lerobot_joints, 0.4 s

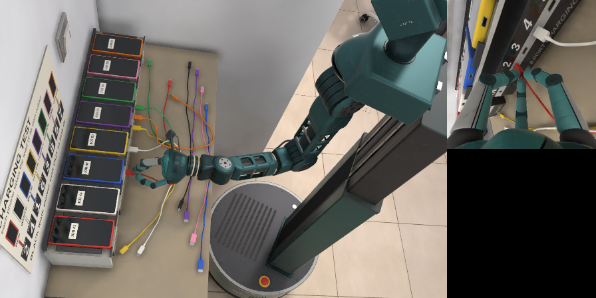R joints -44 -7 110 101 21 75, 479 268 64, 78 33 -53, -49 -21 -85, 10, tips 0 -13 152, 11 7 153, -12 7 153. Torso joints 663. Base. Camera 205 733 1228, 7 -49 -87, -89 -41 17
{"j1.pos": -43.7, "j2.pos": -7.1, "j3.pos": 109.6, "j4.pos": 100.9, "j5.pos": 20.8, "j6.pos": 75.3, "grip.pos": 7, "thumb_x.pos": 0.0, "thumb_y.pos": -12.7, "thumb_z.pos": 152.3, "index_x.pos": 11.4, "index_y.pos": 6.6, "index_z.pos": 152.8, "middle_x.pos": -11.7, "middle_y.pos": 6.8, "middle_z.pos": 152.7, "t1.pos": 663.2, "forward.pos": 0.0, "left.pos": 0.0, "turn_left.pos": 0.0}

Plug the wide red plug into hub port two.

{"j1.pos": -43.3, "j2.pos": -6.2, "j3.pos": 108.6, "j4.pos": 101.2, "j5.pos": 20.3, "j6.pos": 75.1, "grip.pos": 0, "thumb_x.pos": 0.0, "thumb_y.pos": -6.4, "thumb_z.pos": 150.3, "index_x.pos": 3.1, "index_y.pos": 2.2, "index_z.pos": 148.6, "middle_x.pos": -3.6, "middle_y.pos": 1.5, "middle_z.pos": 148.7, "t1.pos": 663.2, "forward.pos": -0.1, "left.pos": 0.0, "turn_left.pos": 0.0}
